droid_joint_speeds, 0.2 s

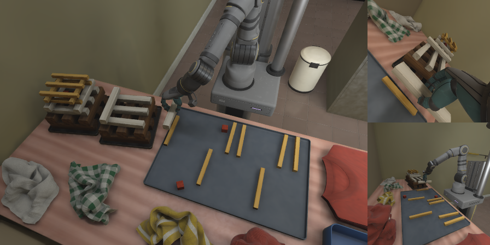R joints -9 3 -26 122 -45 50 96, 388 -198 121, 0 0 -100, 8 -100 0, 21, tips 13 21 104, 18 55 105, 4 55 105. Torso joints 536. Base. Camera 904 56 790, -56 -23 -80, -34 94 -3

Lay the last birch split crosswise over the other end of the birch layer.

[0.42, 0.36, -0.19, -0.72, 0.50, -0.22, -1.14, 0.93, 0.000, 0.008, -0.005, -0.002, -0.005, 0.000, 0.000, 0.000, -0.004, 0.000, 0.000, 0.000, 0.00]
